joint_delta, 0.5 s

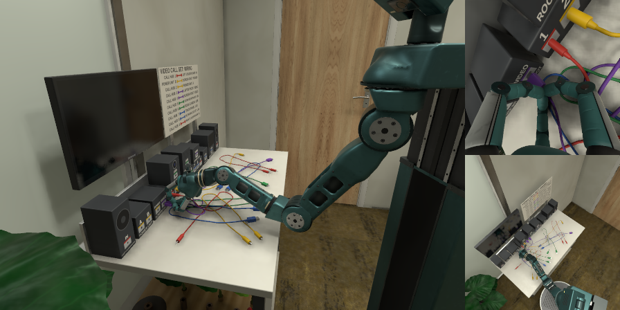R joints 31 26 88 28 -39 151, 645 -271 29, 61 -18 -77, -76 14 -63, 1, tips 0 -6 134, 9 5 137, -9 5 137. Torso joints 547. Base. Camera 465 579 535, -4 -94 -35, -100 5 -1

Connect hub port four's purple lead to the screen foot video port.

R497515475503510496504t500512491i480489481m520488481 B500500500
